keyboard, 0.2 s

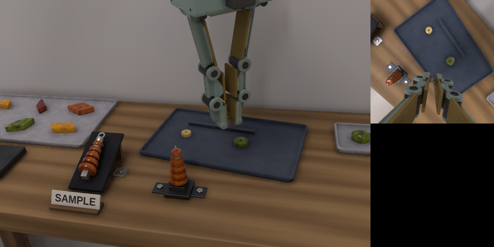R 42 300 549, 2 100 1, 92 -2 40, 11. Camera 1256, -4 50 86, 100 7 0

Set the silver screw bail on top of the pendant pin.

> a34 r11 s25 q15 x4
